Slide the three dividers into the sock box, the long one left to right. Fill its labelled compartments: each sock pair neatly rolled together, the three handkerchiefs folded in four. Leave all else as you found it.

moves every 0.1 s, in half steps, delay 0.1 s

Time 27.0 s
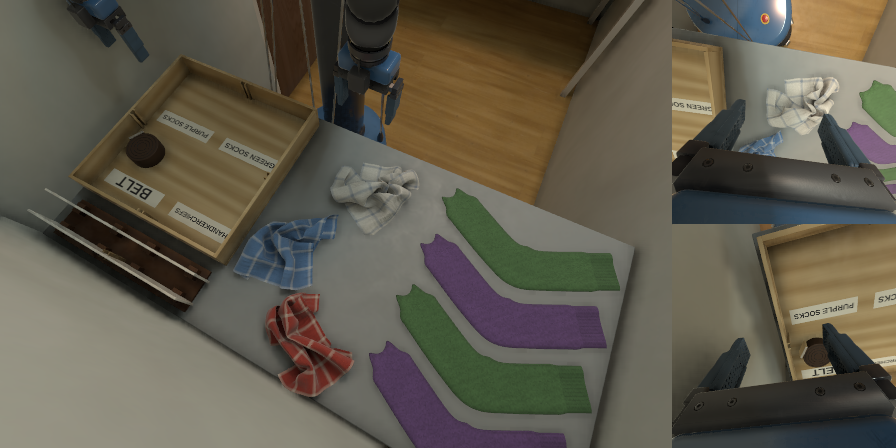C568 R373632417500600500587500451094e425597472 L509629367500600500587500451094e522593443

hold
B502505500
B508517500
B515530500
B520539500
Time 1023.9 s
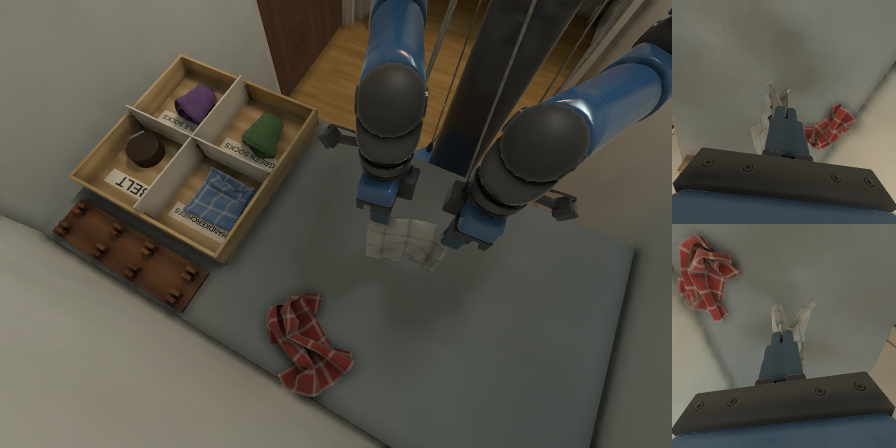C568 R512624307502599484540514590002e522583394 L539624295486599491459486410002e610583347

L490498490498514499500
R499500502500504500500
hold
hold
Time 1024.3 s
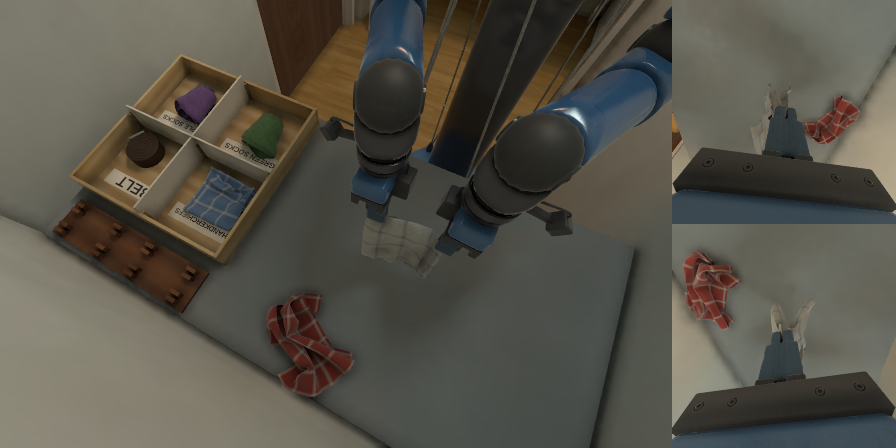C568 R511624307501599484546514587002e522583395 L537624293486599491454486412002e608583345

hold
hold
hold
hold
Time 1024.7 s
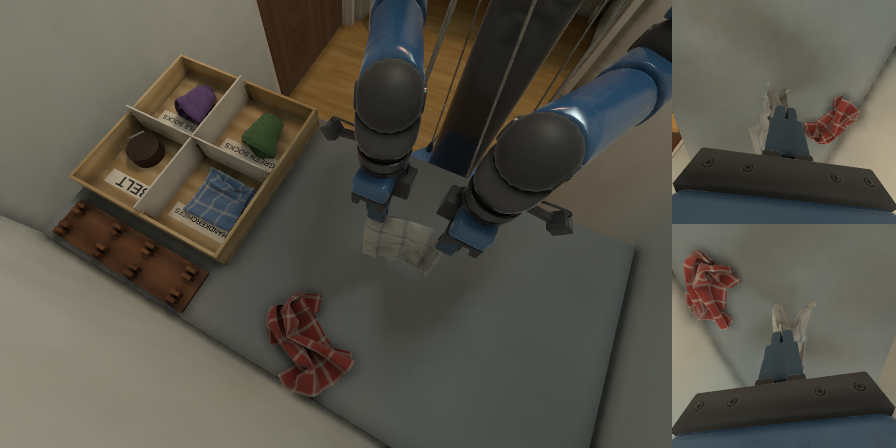C568 R511624307501599484546514588002e522583395 L537624293486599491454486412002e608583345

hold
hold
R493500484499500502500 L490500485499500502500
R483500469497500501500 L483500469
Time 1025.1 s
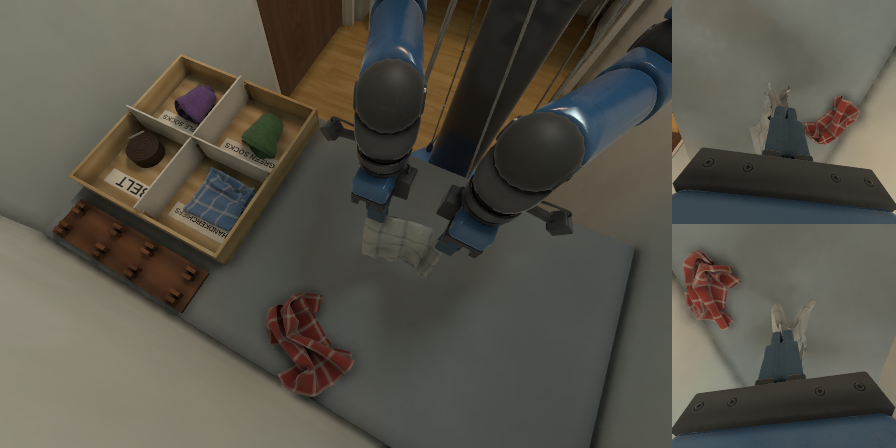C568 R511624306500599483546515588002e522583393 L537624292486599491454485412002e607583345

R478498462497500501500 L480500463499502502500
R478500462 L478500462497502501500
R478500462497502501500 L478500462497500501500
R479498465496502502500 L479498465496500502500
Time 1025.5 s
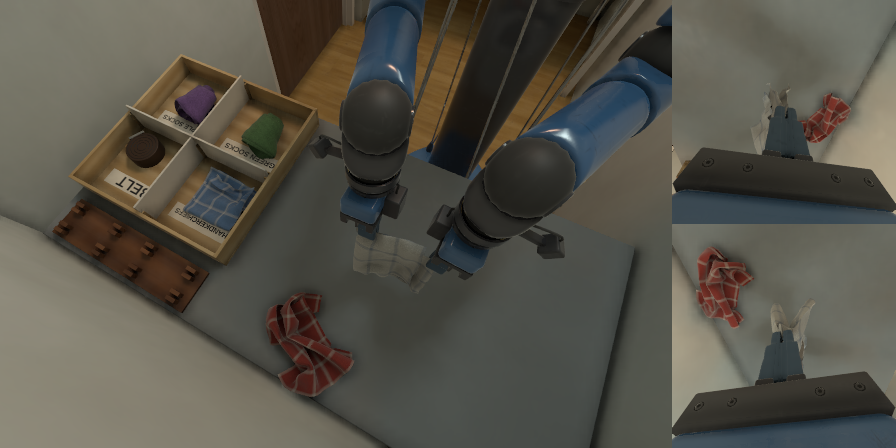C568 R506625298500598482546516587002e520581386 L532625284485598490453484413002e602581340

R481498466 L481498466
R482498464497500501500 L481498466497500501500
R480498463497500501500 L480498463
R479500465496500502500 L480500463496500502500
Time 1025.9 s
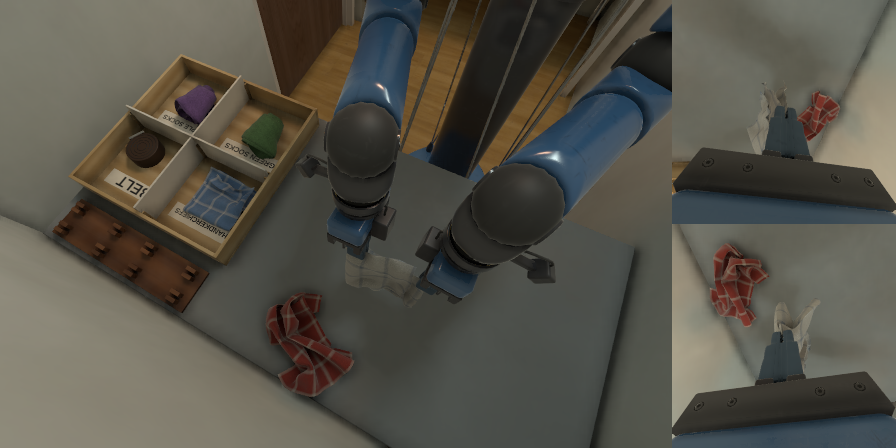C568 R502624290499598480546518587002e518579379 L528624276484598488454482413002e597579334

R480500463 L480500463
R480498463497500501500 L479500465
R479498465497500501500 L479498465499500502500
R481498468497500501500 L482498467496500502500
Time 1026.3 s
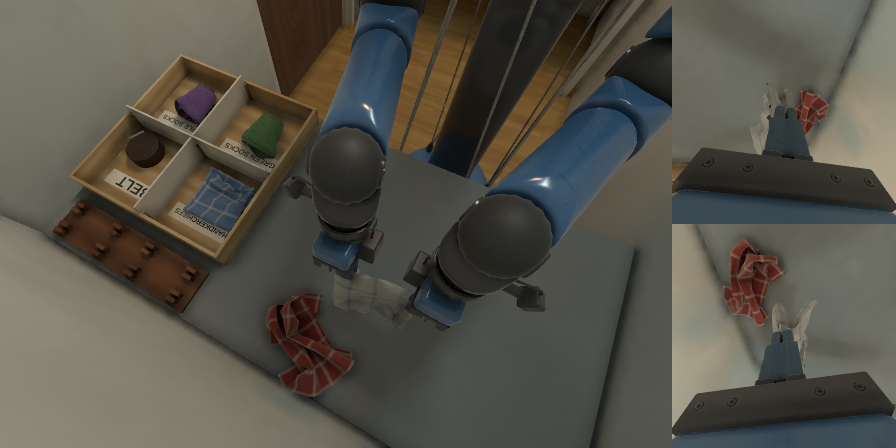C568 R497624282498598478546520586002e516576372 L523624268483598487454481414002e592577329

R490498481 L490498481
R497498494
R500498500499500502500
L501500503
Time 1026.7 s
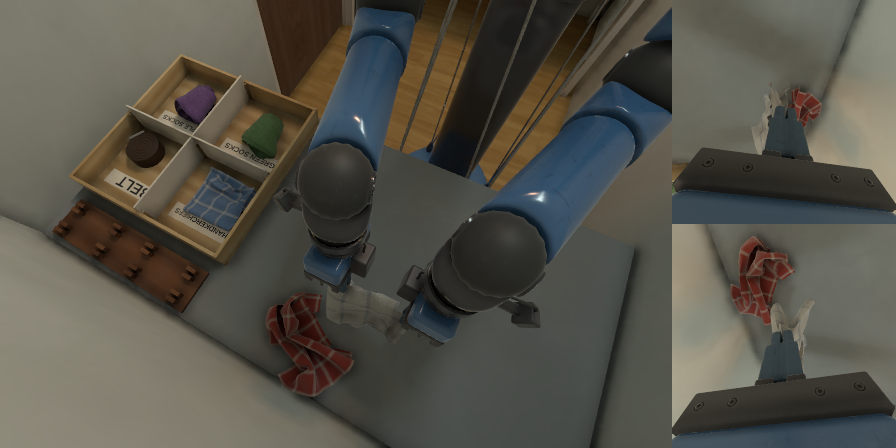C568 R496624279498597477546521586002e515575370 L522624265482597486454479414002e590576328

hold
B500497500
B500491500
B500484500
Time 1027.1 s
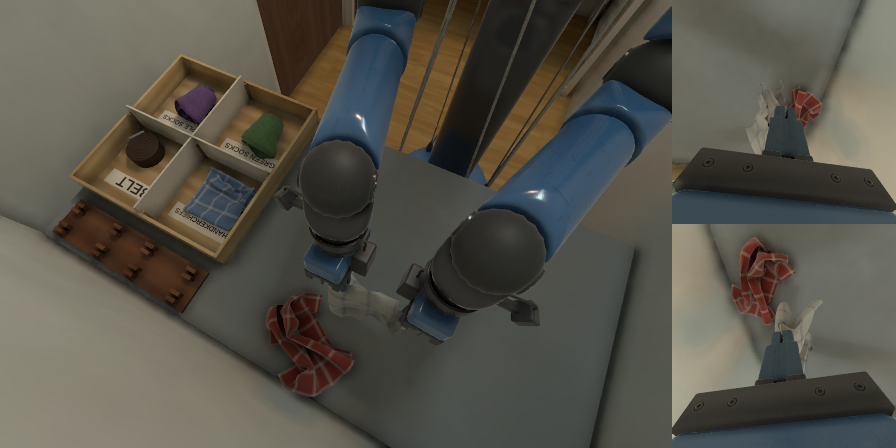C568 R495624279497597477546521586002e514575371 L521625266482597486454479414002e589576328

R495500504 B500476500
B500469500
B500463500
B500457500
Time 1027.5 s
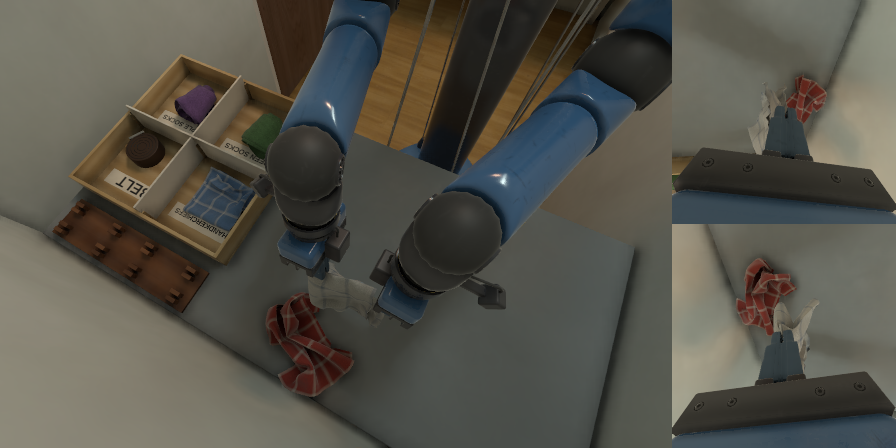C568 R483624286497597477546521586002e503575377 L509625273482597486454479414002e578576335

B500452501
B500448501
B500445500
B500442500
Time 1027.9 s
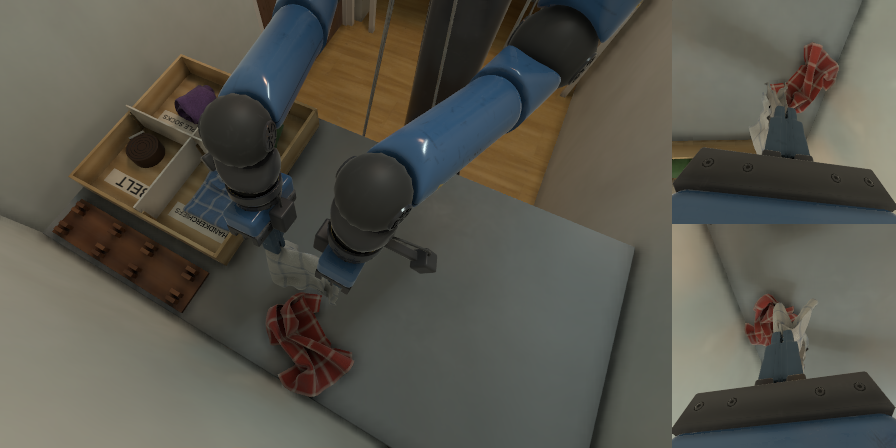C568 R464624297497597477546521586002e483575388 L490625284482597486454479414002e558576346

B500440500
B500439500
B500439501
B500440501
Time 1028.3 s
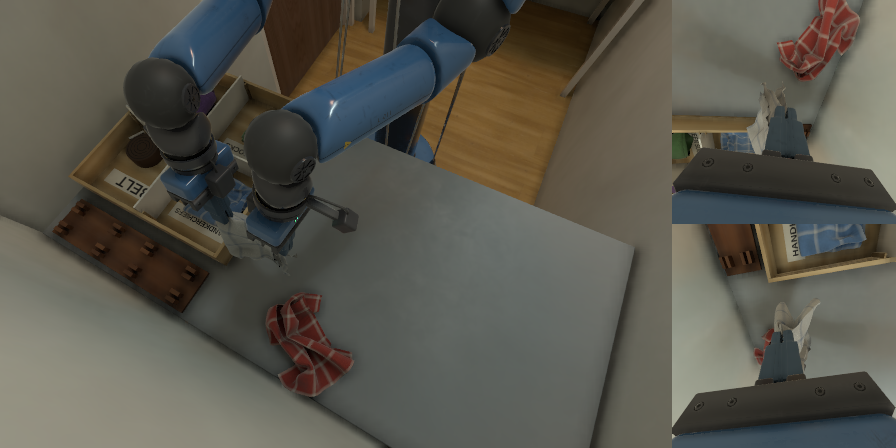C568 R440624311498597477546521586002e460575402 L466624297482597486454479414002e535576360

B500441500
B500445500
B500448500
B500452500
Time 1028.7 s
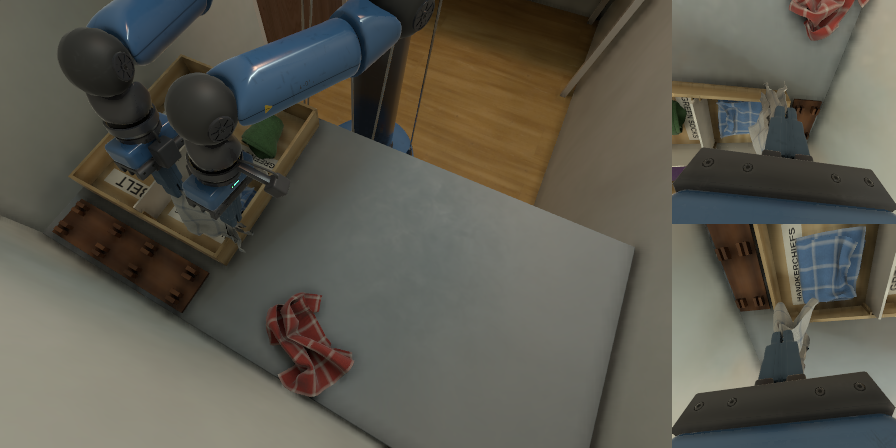C568 R419624323498597477546521586002e439575414 L445624310482597486454479414002e514576372

B500458500
B500464500
B500470500
B500476501
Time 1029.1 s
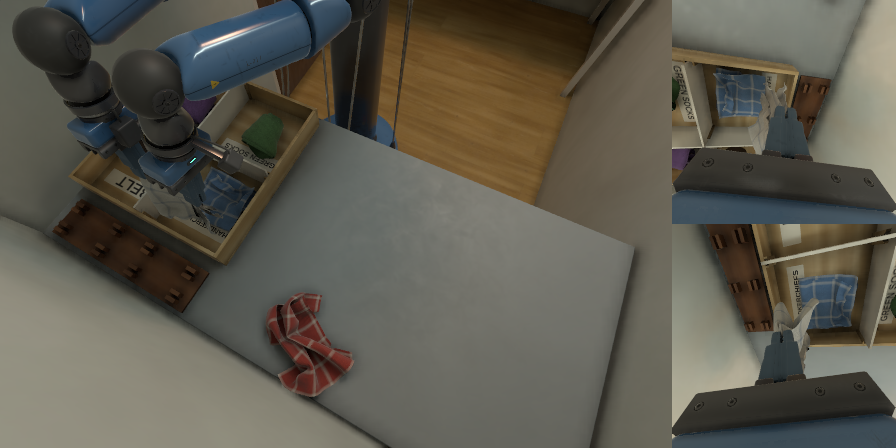C568 R404624332498597477546521586002e424575422 L430624318483597486454479414002e499576380

B500483500
B500491500
hold
hold
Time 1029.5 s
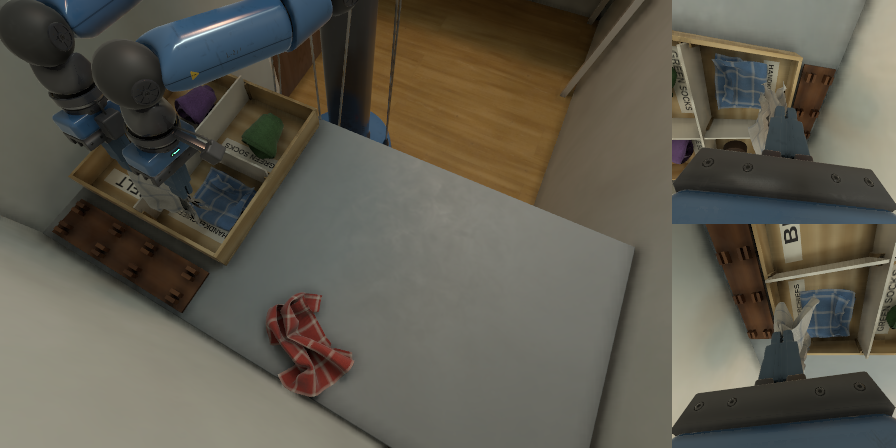C568 R400624334498597477545521586002e420575424 L426624320483597486454479414002e495576382

hold
hold
hold
hold
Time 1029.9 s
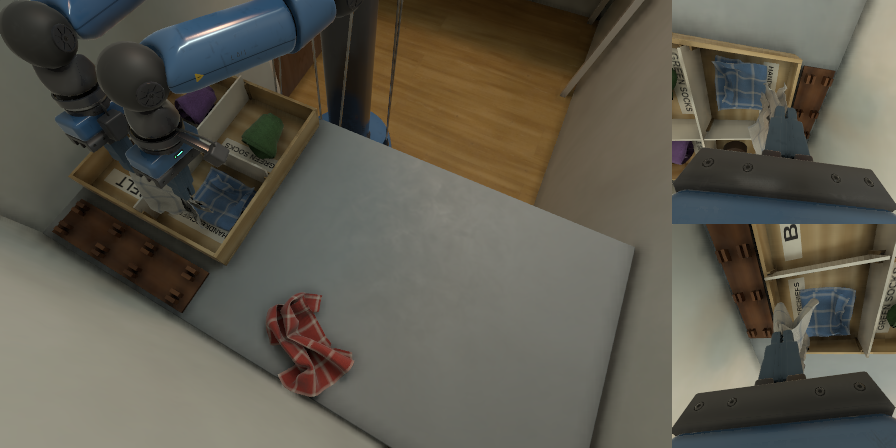C568 R401624333497597477545521587002e420575424 L427625320482597486454479414002e495576382

hold
hold
hold
hold
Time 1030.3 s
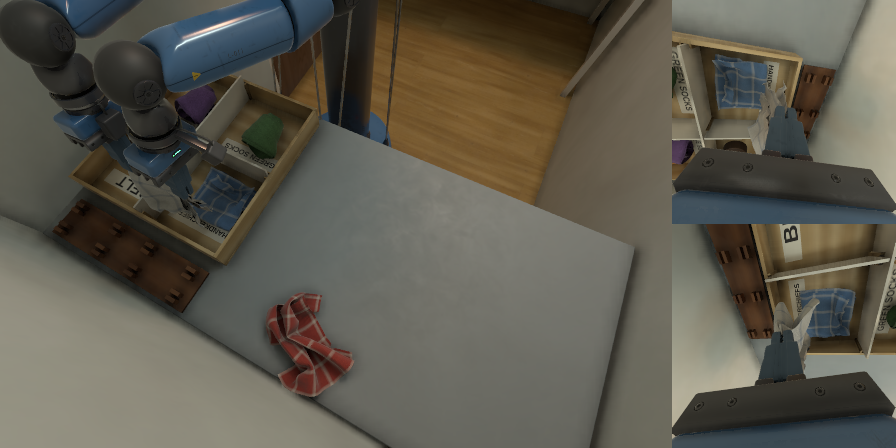C568 R401624334498597477545521587002e420575424 L427625320482597486454479414002e495576382

R500506500e500508500 L500506500e500508500
R499522502e500522500 L499522502e500522500
R499538502e500536500 L499538502e500536500
R500548500e500542500 L500548500e500542500
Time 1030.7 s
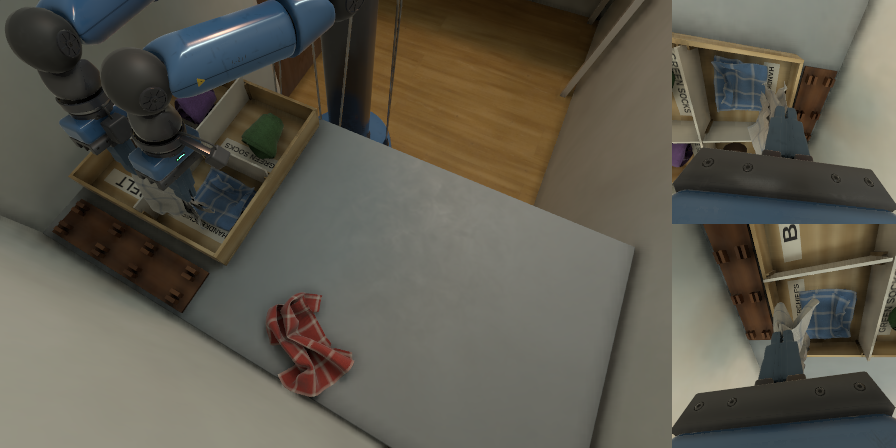C568 R401629334498597477545521587002e420580424 L427629320482597486454479414002e495580382

R501550498e500542500 L501550498e500542500
R501544498e500540500 L501544498e500540500
R500532500e500540500 L500532500e500540500
Re500530500 L501514503e500530500
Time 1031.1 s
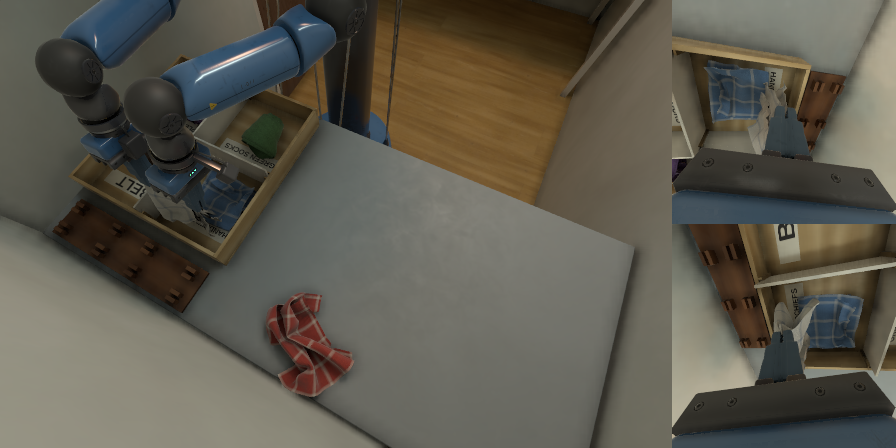C568 R401639333498597477545521587002e420589424 L427639320482597486454479414002e495589382

L501502503
hold
R502502501 L500500500
hold
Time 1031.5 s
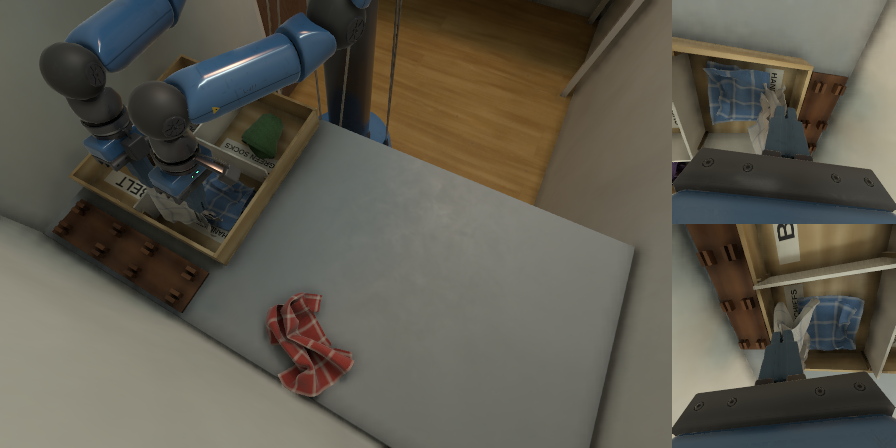C568 R401639333498597477545521586002e420590424 L427639320482597486454479414002e495591382

hold
R491502488 L492502486
R483504474501500498500 L483504474501500498500
R482504471504500498500 L480504470
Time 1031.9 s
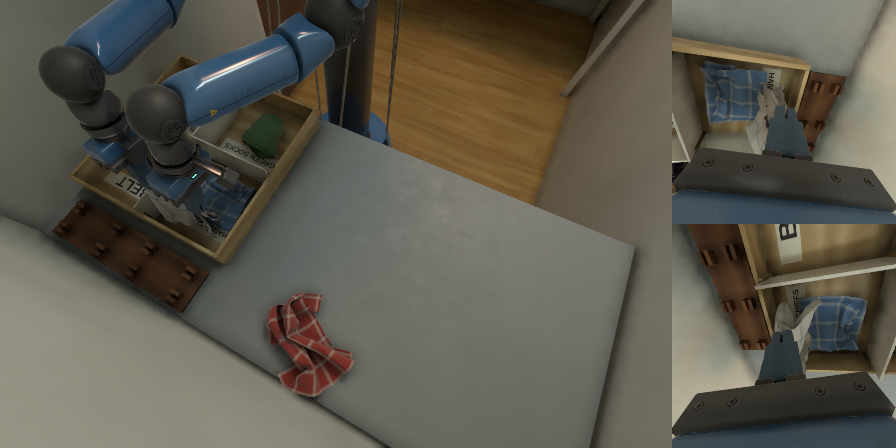C568 R399640331498597478545521587002e419589421 L425640317483598486454480414002e493589380

R485508475 L484506472503500499500
R489510480501502498500 L487508479
R492508486501502498500 L491508483503500499500
R493508492 L496510491
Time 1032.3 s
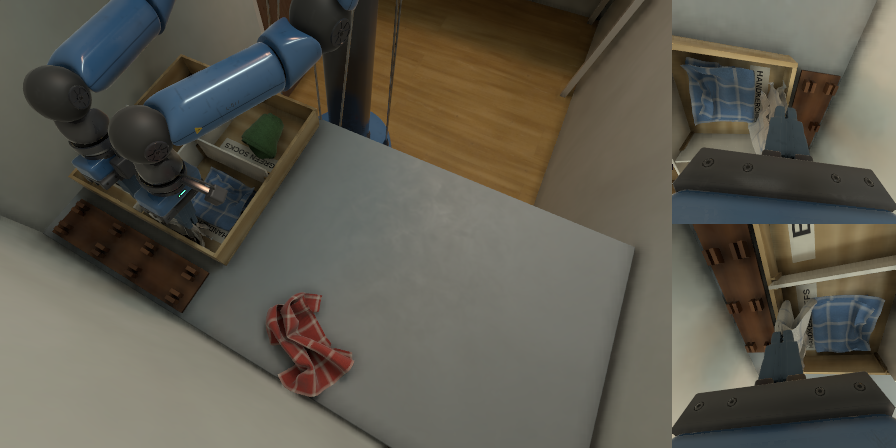C568 R396642326499598480546518587002e417586415 L422642312484598488454482413002e489586375

R496512495503500499500 L496510495501502498500
R498516499 L499514502
R499516502503500499500 L501516503504500498500
R501518505504500498500 L502520504
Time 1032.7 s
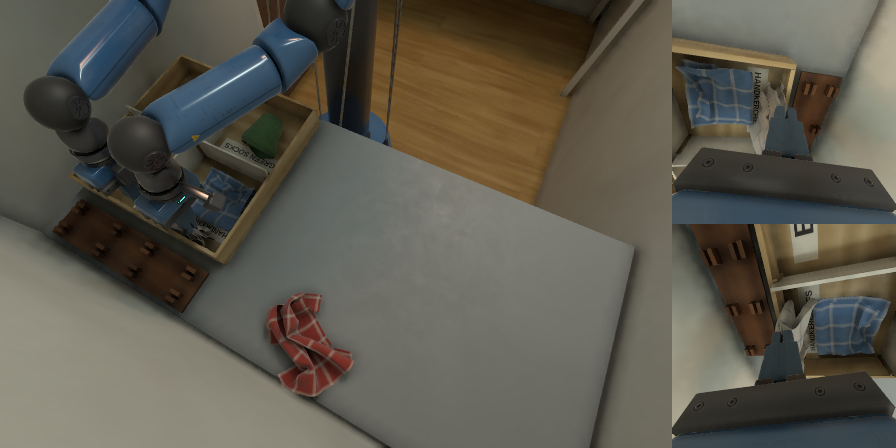C568 R396645326500598482546516587002e416584414 L422645312485598490453484413002e488584373

R505516507504500498500 L503516506504500498500
R507512511504500498500 L507512511505500499500
R510508515504500498500 L508506514505500499500
R511506520504500498500 L511506520504500498500
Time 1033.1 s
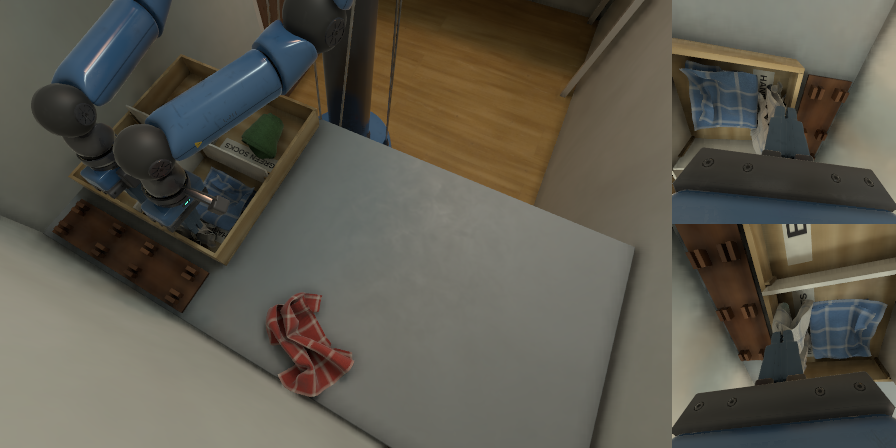C568 R397648328502599485547513588002e416585414 L423648314486599494453488413002e488584373

R514504524504500498500 L514504524504500498500
R515502525504500498500 L515504525504500498500
R516506528505500499500 L516506528504500498500
R516508528505502499500 L516508528504500498500
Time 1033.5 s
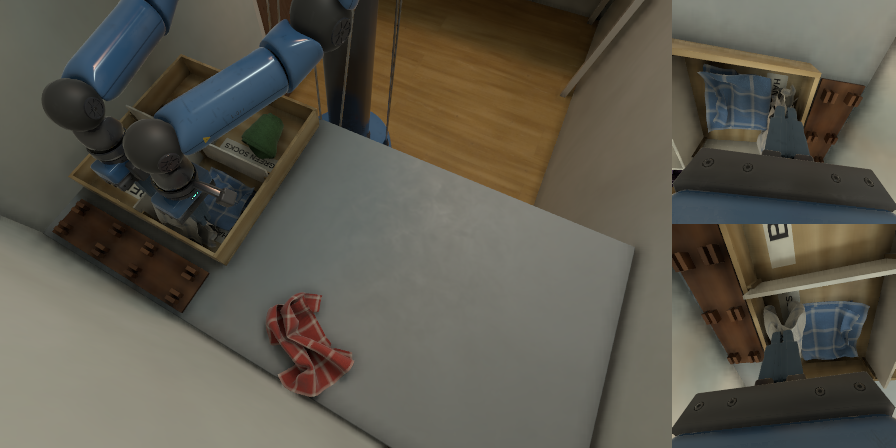C568 R400649333503599488547509588002e418587418 L426649319488599496453491412002e490587377

R518512529506502497500 L518512529506500497500
R520514530505500496500 L517514531506500497500
R519518532505498496500 L518518533506500497500
R518520533506500497500 L519518532
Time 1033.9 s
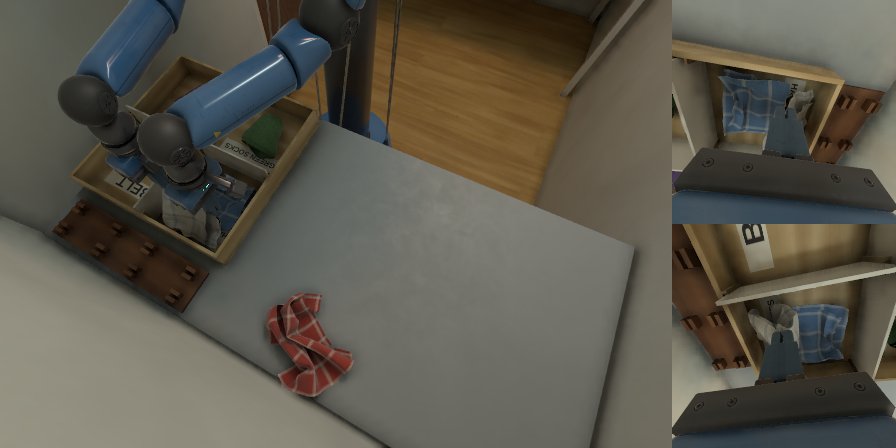C568 R404653340506599492547505588002e419590422 L430652326490600500453496412002e494589380

R517520531506500497500 L519520532505502499500
R516520528504500498500 L515520530506502497500
R514520527504500498500 L516522528505500496500
R514522527505500499500 L515524525504500498500
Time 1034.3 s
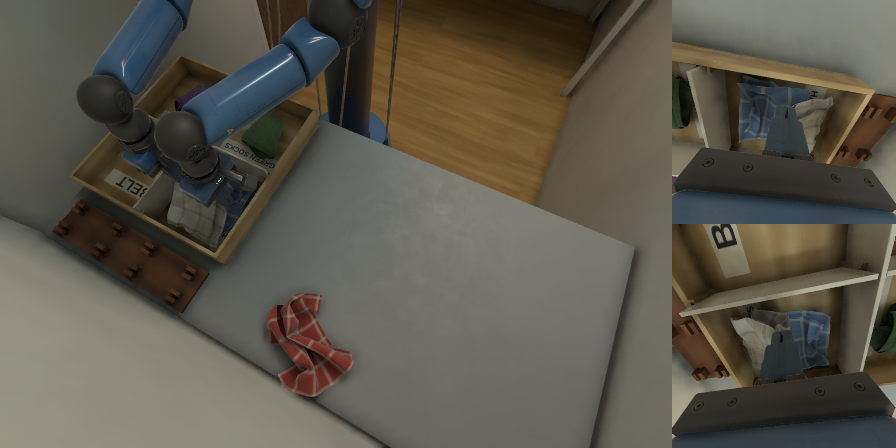C568 R408657346508600495547500588002e421591427 L433657332493600504452500412002e497592384

R515524525504500498500 L514524524504500498500
R514524524504500498500 L514524524504500498500
R513524521504500498500 L513522521504500498500
R512522519504500498500 L511520520
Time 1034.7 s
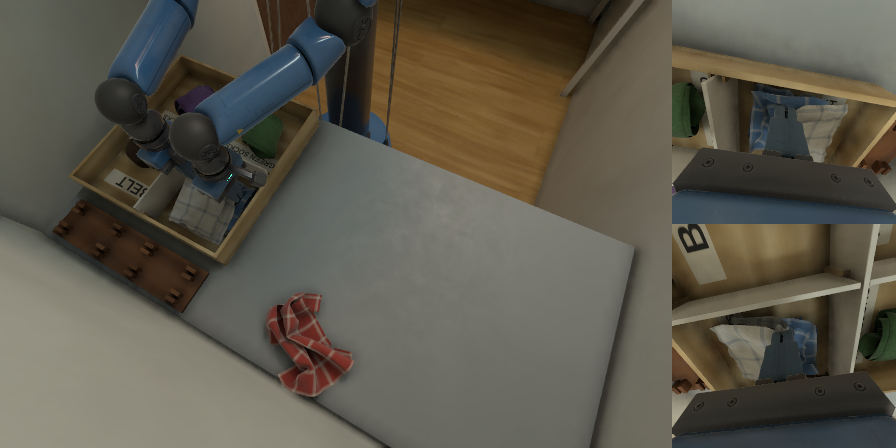C568 R411662351509600498547497588002e422593430 L436662337494600507452503412002e499593386

R511520520 L511520520503500499500
R511520520503500499500 L511520518503500499500
R511520518503500499500 L511520518503500499500
R510518515503500499500 L511520518504500498500
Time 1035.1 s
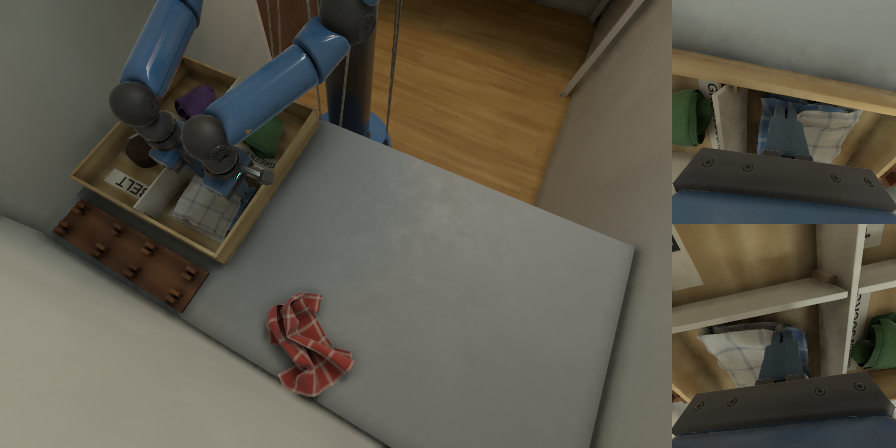C568 R413667356510599501547495588002e423594432 L439667341495600509452505412002e501594388

R508518514504500498500 L510518515
R504510509 L505510507
R501502503 L501504503502500501500
hold
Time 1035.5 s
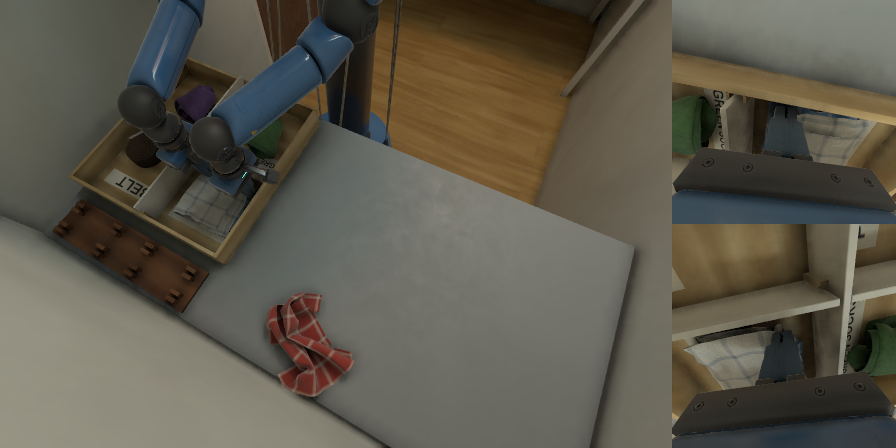C568 R414669357511599502547493588002e423594433 L440670344496599510453507412002e501594389

hold
R500500500 L500498500
hold
R499500502
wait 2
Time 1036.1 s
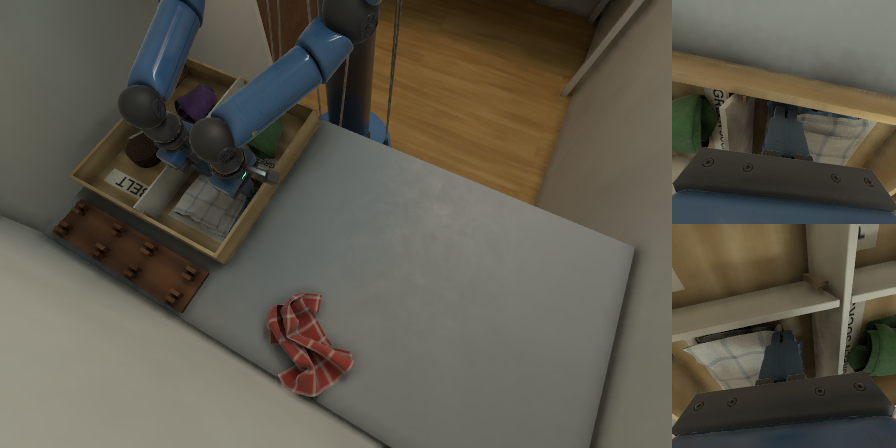C568 R414670358511599502547493588002e423594433 L440669344495599510453507412002e501594389

hold
R502504501 L502504501
R502506501 L501508503
R502506501499502502500 L501506503498500499500
R502504501499502502510 L501504503498500499510
